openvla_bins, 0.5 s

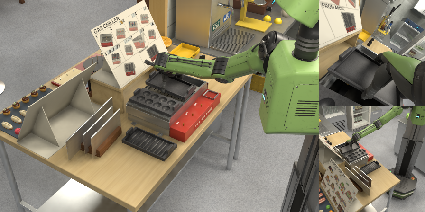R 46 -102 1892, -7 76 65, 55 -52 66, 96, tips 15 -4 125, 21 115 118, 4 115 119, -12 115 117. Base. Camera 2008, 0 -80 -60

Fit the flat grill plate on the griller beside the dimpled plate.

127 134 134 127 124 127 236 128 128 128 128 128 128 128 128 128 128 128 128 128 128 128
